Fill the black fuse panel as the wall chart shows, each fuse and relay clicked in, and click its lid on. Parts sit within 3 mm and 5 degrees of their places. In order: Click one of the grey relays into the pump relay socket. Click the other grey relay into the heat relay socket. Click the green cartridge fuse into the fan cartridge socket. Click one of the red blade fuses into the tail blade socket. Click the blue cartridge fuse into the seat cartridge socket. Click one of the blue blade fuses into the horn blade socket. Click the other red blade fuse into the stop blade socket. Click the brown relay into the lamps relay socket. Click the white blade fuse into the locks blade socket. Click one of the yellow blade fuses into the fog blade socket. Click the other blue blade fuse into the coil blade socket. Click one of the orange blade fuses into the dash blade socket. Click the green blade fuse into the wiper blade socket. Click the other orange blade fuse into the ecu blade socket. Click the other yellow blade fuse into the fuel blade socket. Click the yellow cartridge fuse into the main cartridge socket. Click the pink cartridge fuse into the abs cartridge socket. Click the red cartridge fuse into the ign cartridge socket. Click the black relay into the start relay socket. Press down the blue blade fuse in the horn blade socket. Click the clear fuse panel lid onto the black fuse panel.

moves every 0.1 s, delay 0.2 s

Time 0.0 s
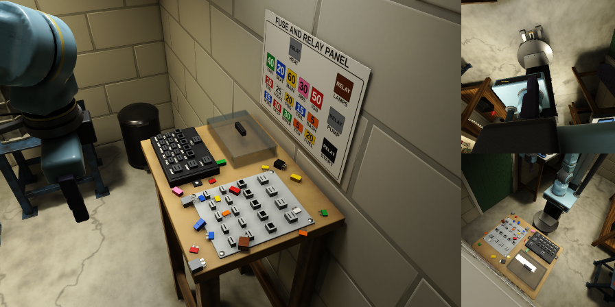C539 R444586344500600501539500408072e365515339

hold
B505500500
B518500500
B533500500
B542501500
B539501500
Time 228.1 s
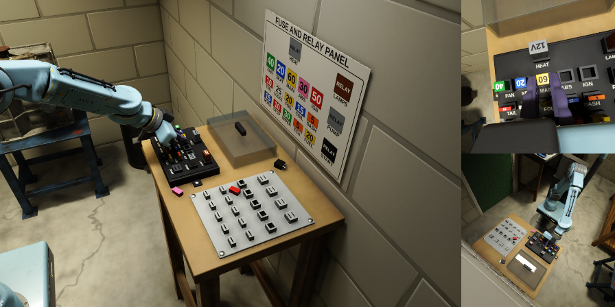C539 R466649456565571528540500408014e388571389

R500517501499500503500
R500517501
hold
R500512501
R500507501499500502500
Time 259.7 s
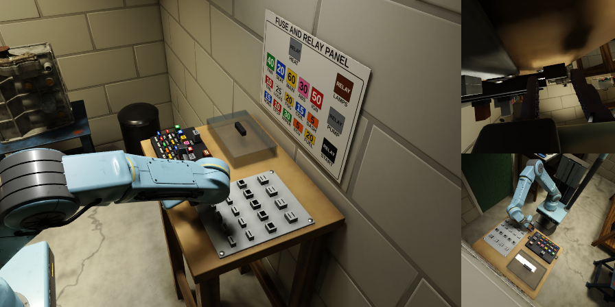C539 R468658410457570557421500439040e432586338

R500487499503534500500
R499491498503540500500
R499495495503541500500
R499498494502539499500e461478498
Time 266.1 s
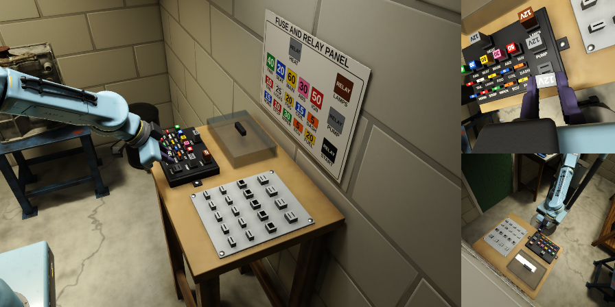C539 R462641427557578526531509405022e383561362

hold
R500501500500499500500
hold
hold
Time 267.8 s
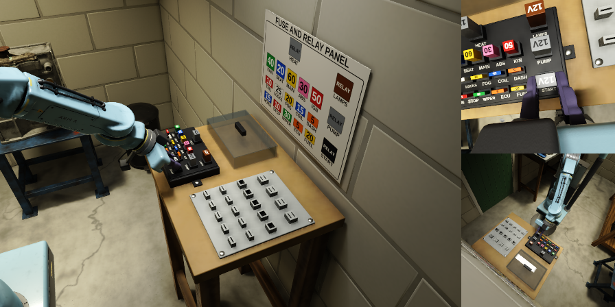C539 R464649429559576526540500408022e388563368

R501521500
hold
R500513500
R500508500499500503500
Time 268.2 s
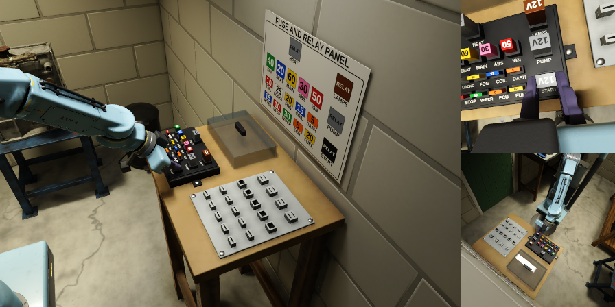C539 R464650429559576526540500408022e389563369

R500505500500500502500
R500502500500500501500
R500501500
hold
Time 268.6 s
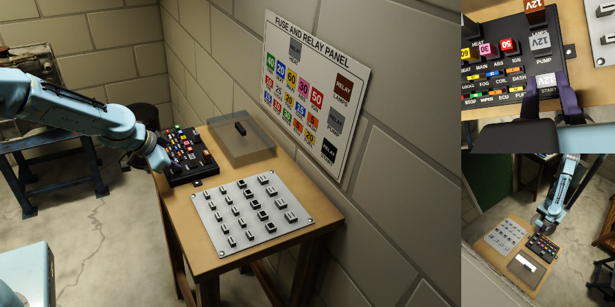C539 R464650429559577526540500408022e389563368

hold
R500501500500500500510
R500501500500500500505
hold
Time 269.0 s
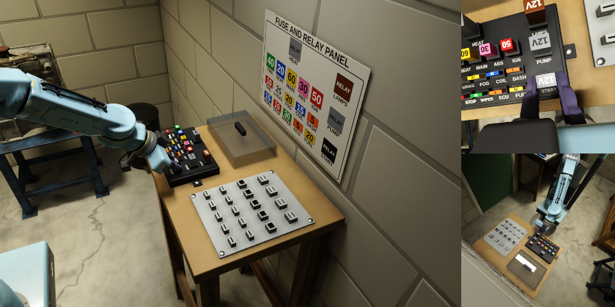C539 R464650429558577526540500408022e389563368

hold
hold
hold
R493488497
R487477497499501501500
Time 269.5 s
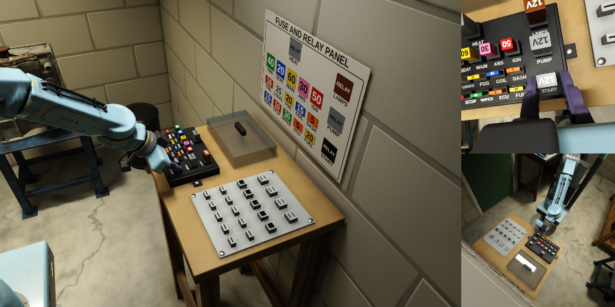C539 R464650429558577526540500408027e389563368

R485478508497501507500
R486488522494500514500
R486493532492499518500
R484496542491500521500e526516529
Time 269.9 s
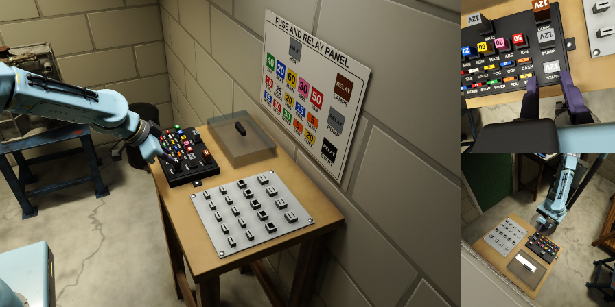C539 R459643431553582523539500408027e386562364

R482500551490500524473e526523544
R482503551490499523500e522528552
R484504546490499522500e523532551
R487508535492500518500
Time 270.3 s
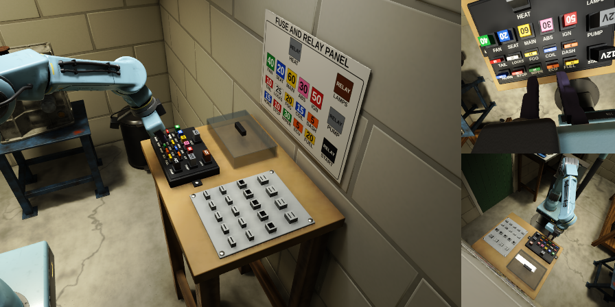C539 R453641447528595513539501408023e396568376

R493512520495500513500
R497509508497500507500
hold
R500501500
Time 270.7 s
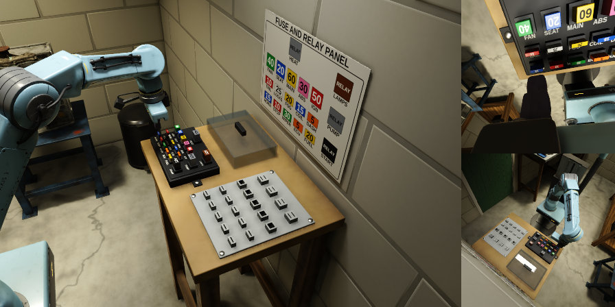C539 R447645463500600501540501408000e404580393

hold
R500500500
hold
R500501500
R500505500
R500508500
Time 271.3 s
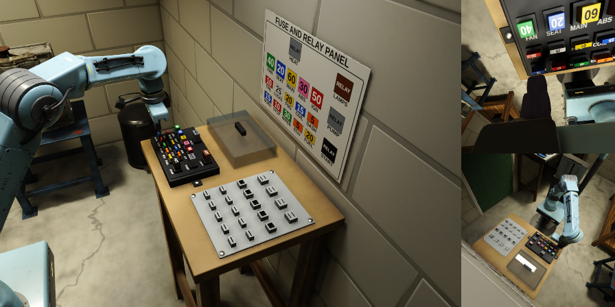C539 R447645463500600500540501408000e405581394

R500508500
R500508500
R500509499
R500510500
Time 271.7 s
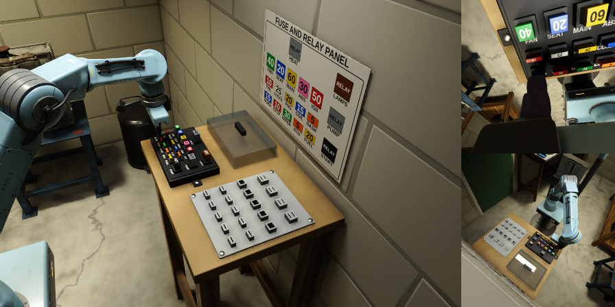C539 R447648463500600500540501408000e406582395

R500511500
R500514500
R500517499
R500519499
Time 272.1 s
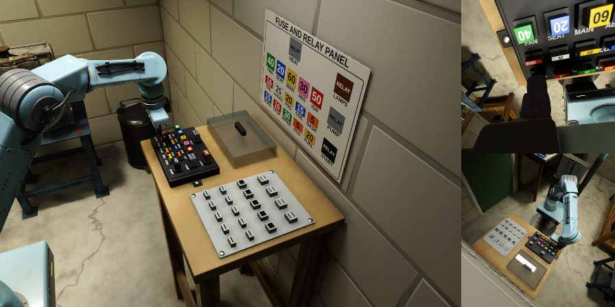C539 R447649463501600501540501408000e406582395

hold
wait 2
R500515499
R500509499
R500501499
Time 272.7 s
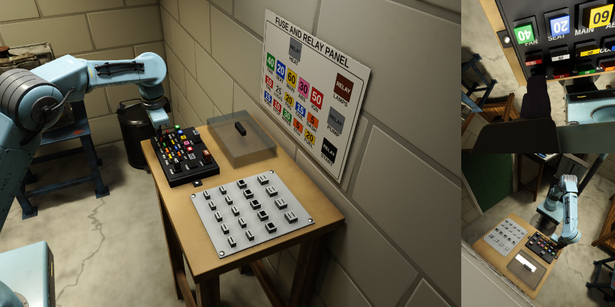C539 R447649463501600502540502408000e406582394

R500494499
R500493500
hold
hold
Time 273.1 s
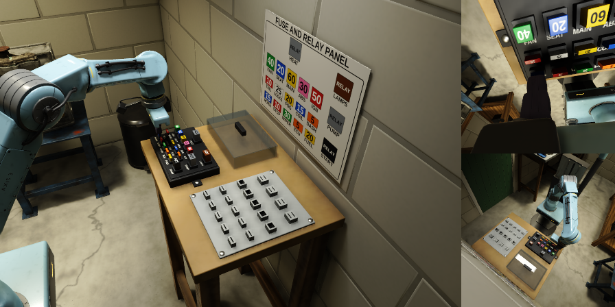C539 R447648463500600501540501408000e406582394

hold
R500494500
R502488500
R515484503502500495500
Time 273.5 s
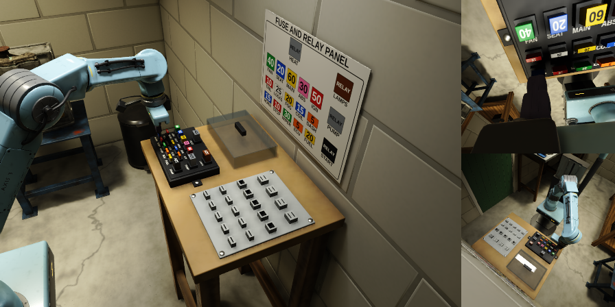C539 R447647463500600500540500408000e406582395

R531486506504500491540
R544489509506500488540
R554492510506500487540
R558494511506500487540
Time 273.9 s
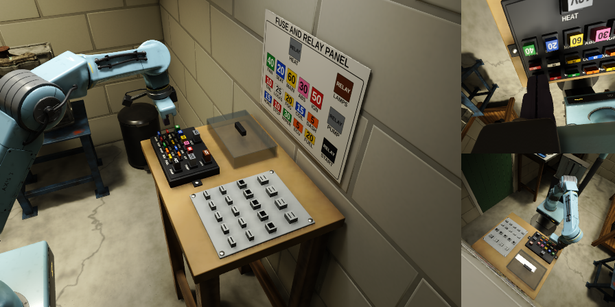C539 R454642464506600503540500408000e406582395

R558496512506500487540
R559497512506501486528
R558500512506501487500
R555501512506500487500
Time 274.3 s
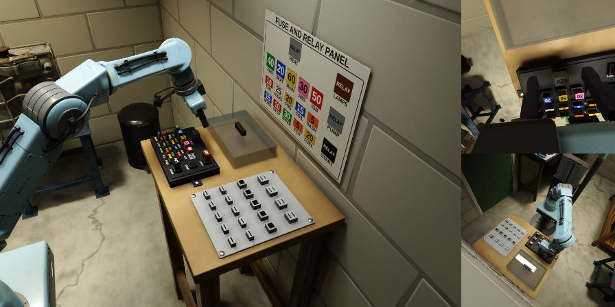C539 R481638469527595513540501408061e414591399

R549504510506500487500
R534507507505500490500
R520509504503500493500
R508506502
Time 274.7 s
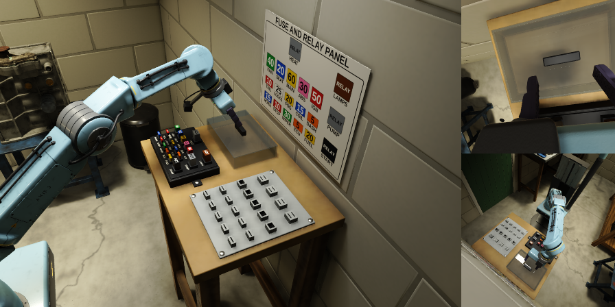C539 R503639473544587520540501408067e424605405

R502503501
hold
hold
R500505500
R499510500
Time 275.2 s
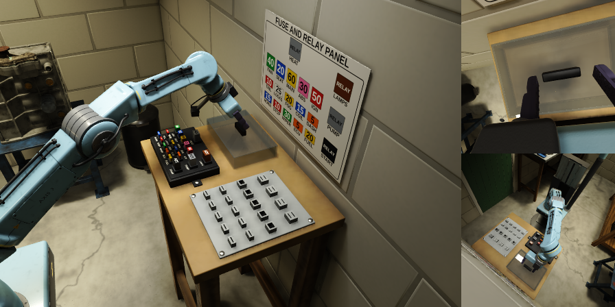C539 R506641474548585521540501408067e425608405

R500513500
R500513500
R500513499
R500510499
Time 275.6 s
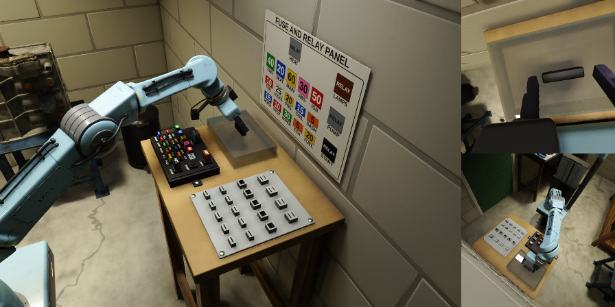C539 R506645474548585521540501408067e425607405

R501505498
R501501498500499500500
R501499498
hold
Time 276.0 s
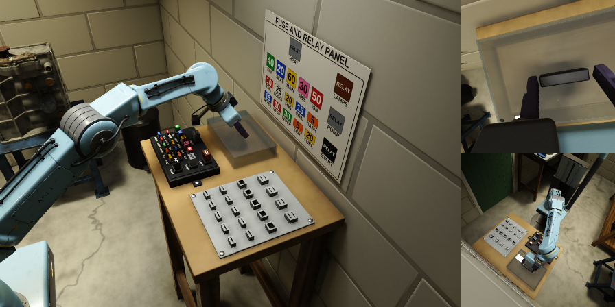C539 R506649473548585521540501408067e425606404

hold
R500500500500500500460
R500500500500500500460
R500500500500500500460
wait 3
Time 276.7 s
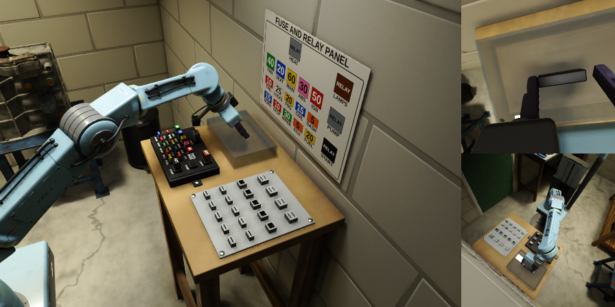C539 R507649473548585522540501409067e425606403

R500500500500500500460
R500500500500500500490
R500500500500500500490
R500500500500500500490
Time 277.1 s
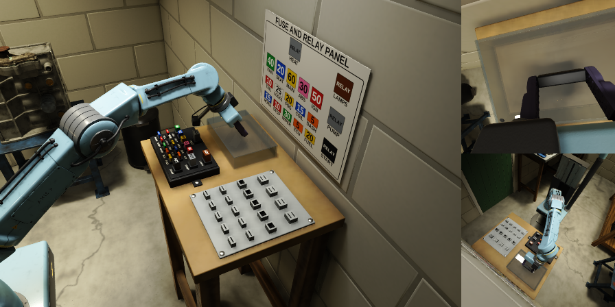C539 R507649473548585522540501409056e425606403

hold
hold
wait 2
R500491500
R499480500
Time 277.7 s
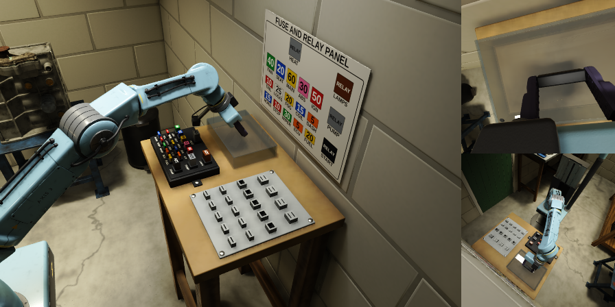C539 R507649473548585522540501408055e425606403

R492467497
R484460493
R473462488
R465471484
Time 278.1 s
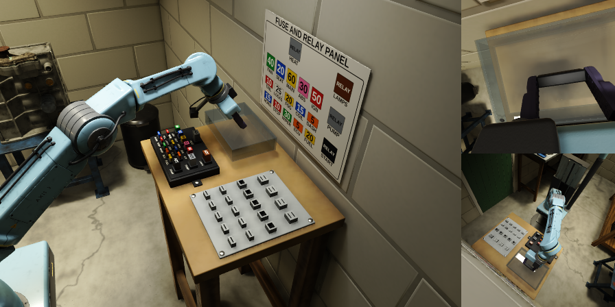C539 R505639472548585522540501408055e424604403

R458476481e468453472
R453481479e465456469
R450488478
R447496477
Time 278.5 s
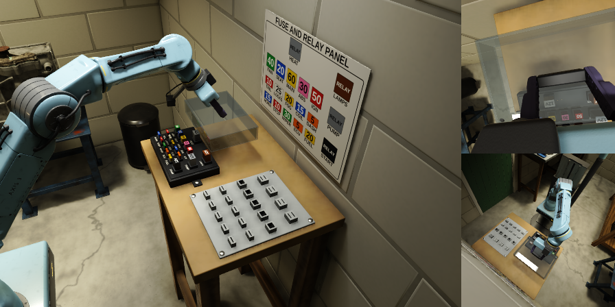C539 R491628466548585522540501409055e413586394

R450505478
R464514484
R481518492
R494513497
